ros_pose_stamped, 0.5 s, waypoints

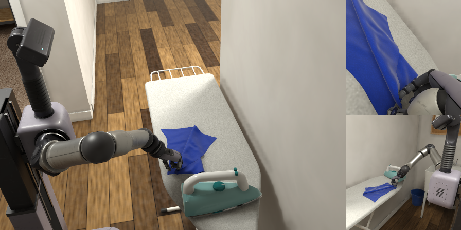R 478 -102 901, 0 0 -100, 100 -8 0, 10, tips 13 25 104, 13 58 105, 5 37 59, -8 35 53. Camera 375 -1094 1892, 9 80 -59, 99 -16 -6
pose: {position: {x: 0.4775, y: -0.1023, z: 0.9014}, orientation: {x: -0.735, y: -0.678, z: 0.001, w: 0.002}}
gripper: {position: 0.0103}
thumb: {thumb_x: 0.0129, thumb_y: 0.0246, thumb_z: 0.1045}
index: {index_x: 0.0129, index_y: 0.0582, index_z: 0.1050}
middle: {middle_x: 0.0052, middle_y: 0.0366, middle_z: 0.0592}
ring: {ring_x: -0.0083, ring_y: 0.0352, ring_z: 0.0533}

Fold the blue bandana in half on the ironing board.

pose: {position: {x: 0.4788, y: -0.1009, z: 0.9207}, orientation: {x: -0.735, y: -0.678, z: 0.001, w: 0.002}}
gripper: {position: 0.0163}
thumb: {thumb_x: 0.0123, thumb_y: 0.0188, thumb_z: 0.1043}
index: {index_x: 0.0127, index_y: 0.0589, index_z: 0.1050}
middle: {middle_x: 0.0052, middle_y: 0.0366, middle_z: 0.0624}
ring: {ring_x: -0.0083, ring_y: 0.0346, ring_z: 0.0549}
